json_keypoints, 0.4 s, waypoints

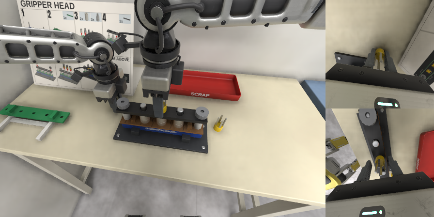R 365 9 982, 0 0 -100, 99 -15 0, 48. L 461 163 865, 0 0 -100, 99 -14 0, 25. Base. Head 1 49. Camera 118 1 1250, 65 1 -76, 1 -100 0
{"right": {"points": [364.8, 9.2, 1102.1, 331.4, 14.0, 982.0, 398.7, 4.0, 982.2]}, "left": {"points": [460.7, 163.0, 985.4, 483.1, 159.6, 865.5, 438.7, 166.1, 865.4]}, "base": [0.0, 0.0, 0.000], "head": [0.014, 0.857]}

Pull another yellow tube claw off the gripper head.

{"right": {"points": [364.4, 8.3, 1093.7, 331.2, 13.3, 973.6, 398.4, 3.3, 973.8]}, "left": {"points": [460.3, 163.2, 984.2, 470.5, 161.6, 864.2, 450.3, 164.5, 864.2]}}
